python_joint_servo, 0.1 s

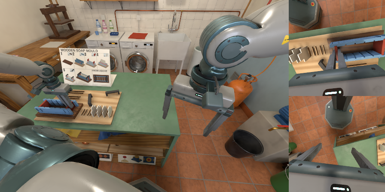R joints 127 14 -100 126 -59 70 -76, 362 12 1118, 0 0 -100, 0 100 0, 128. L joints 23 118 -60 114 104 -50 24, 285 667 921, 0 0 -100, -41 91 0, 9. Torso joints 709. Camera 125 42 1438, 63 34 -70, 47 -88 0
right.servo_j([2.221, 0.239, -1.737, 2.207, -1.037, 1.222, -1.324])
right.gripper.move(0.128)
left.servo_j([0.402, 2.052, -1.041, 1.990, 1.811, -0.879, 0.414])
left.gripper.move(0.009)
torso.move(0.709)

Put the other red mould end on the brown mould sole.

left.servo_j([0.401, 2.049, -1.043, 1.988, 1.809, -0.876, 0.414])
left.gripper.move(0.000)
